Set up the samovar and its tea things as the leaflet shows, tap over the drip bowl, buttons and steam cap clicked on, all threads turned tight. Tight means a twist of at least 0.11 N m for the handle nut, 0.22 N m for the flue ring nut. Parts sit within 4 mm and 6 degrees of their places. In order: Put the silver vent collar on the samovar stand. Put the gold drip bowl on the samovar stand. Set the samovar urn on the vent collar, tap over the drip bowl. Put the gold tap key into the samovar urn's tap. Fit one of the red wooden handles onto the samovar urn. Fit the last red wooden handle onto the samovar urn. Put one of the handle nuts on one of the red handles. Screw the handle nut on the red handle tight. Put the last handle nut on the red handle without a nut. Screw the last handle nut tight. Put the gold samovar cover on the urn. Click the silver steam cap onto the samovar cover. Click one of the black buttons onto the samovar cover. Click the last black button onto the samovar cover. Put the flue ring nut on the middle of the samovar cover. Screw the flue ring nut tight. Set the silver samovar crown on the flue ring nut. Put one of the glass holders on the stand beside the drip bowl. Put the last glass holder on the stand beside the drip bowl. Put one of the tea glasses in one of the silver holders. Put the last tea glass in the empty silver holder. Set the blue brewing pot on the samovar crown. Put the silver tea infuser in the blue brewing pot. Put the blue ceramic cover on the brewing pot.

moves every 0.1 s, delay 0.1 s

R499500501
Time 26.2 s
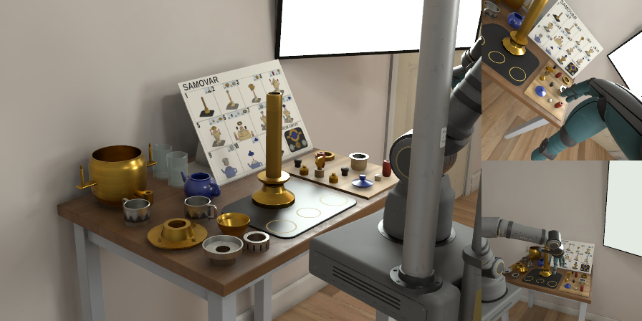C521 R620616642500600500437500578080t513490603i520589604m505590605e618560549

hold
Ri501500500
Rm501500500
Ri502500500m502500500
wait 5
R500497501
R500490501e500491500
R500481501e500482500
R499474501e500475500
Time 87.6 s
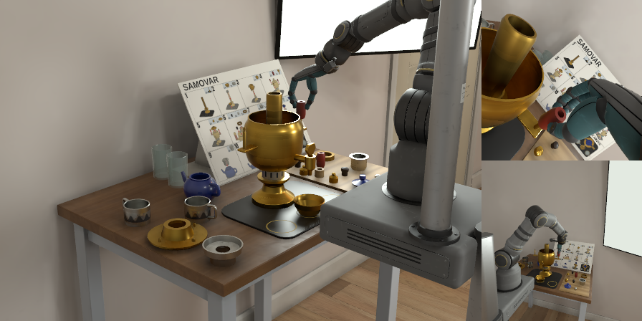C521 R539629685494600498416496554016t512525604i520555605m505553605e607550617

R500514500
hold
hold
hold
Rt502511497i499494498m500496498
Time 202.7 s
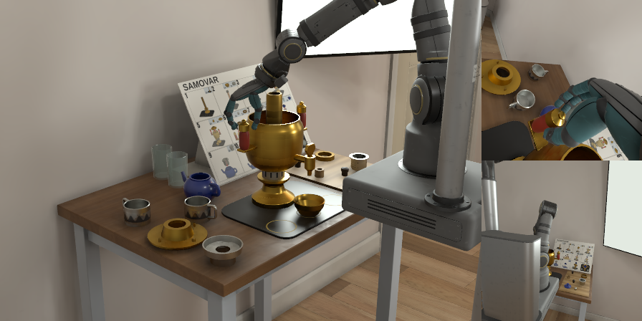C521 R502626644500600500402500521034t512516604i520563605m505563605e596540634

R500501501500473500500
R500500501500459500500e512534570
R500498502500450501500
R499498502499447501500
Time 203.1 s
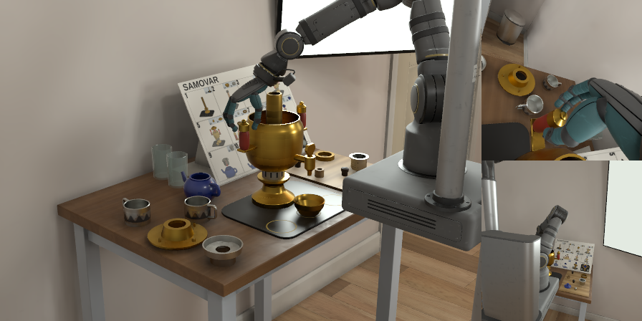C521 R502626644500600501403500475034t513516604i520563605m506563605e599551656

R500499501499447500500
R500500501500446500500
R500500500500446500500
R500501500500446500500
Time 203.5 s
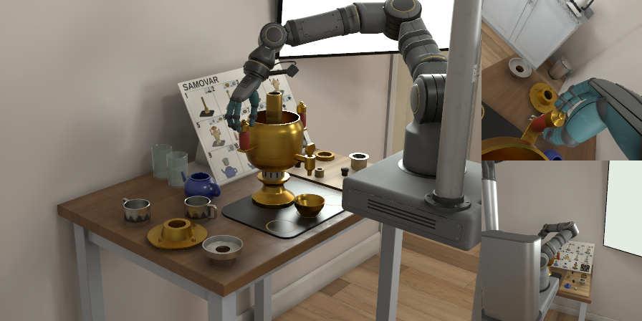C521 R502626645500600500434500425034t513516604i520563605m506563605e596568671

R500500500500446499500
R500500500500448499500
R500500500500462500500
R500500499500480500500
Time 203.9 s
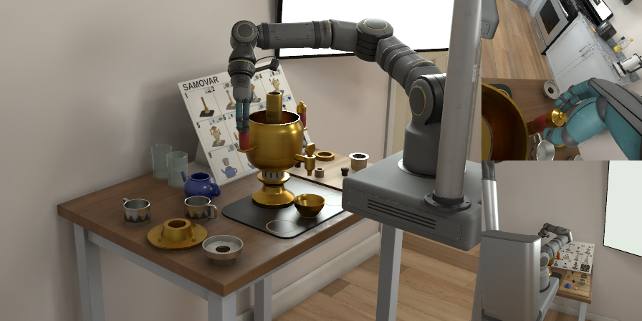C521 R501626645500600499494499400034t513516604i520563605m506563605e580581673

hold
Rt500501500i500498500m500499500
Rt500507500i500492500m500493500
Rt500512500i500488500m500489500
